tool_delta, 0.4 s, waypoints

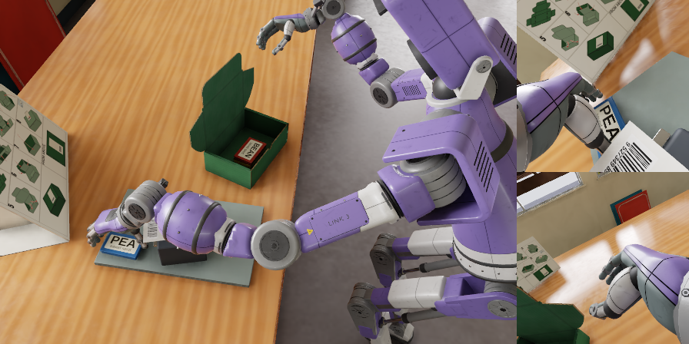R 43 768 1240, -56 58 -59, -72 1 69, 46, tips 15 16 125, 21 78 125, 4 77 126, -12 78 122. L -317 950 657, 0 100 0, 97 0 -23, 96, tips 15 13 123, 21 -104 125, 4 -106 125, -12 -107 121. Base. Camera 1737, 1 73 68, 100 -2 0

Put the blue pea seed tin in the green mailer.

R500500500500500500499t500500500i500500500m500500500 L501501511500500500500t500500500i500497499m500500500
